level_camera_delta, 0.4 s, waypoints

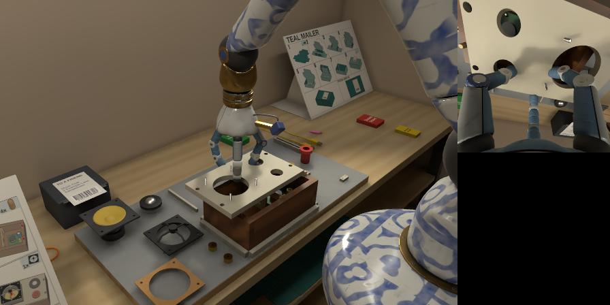R 17 452 741, 0 100 0, -87 0 -49, 56, tips 0 -38 146, 30 17 146, -31 18 146. Base. Camera 584, 0 49 87, 100 0 0

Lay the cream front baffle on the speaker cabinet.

R525501505499501499485t500521493i473484487m527486489 B500500500
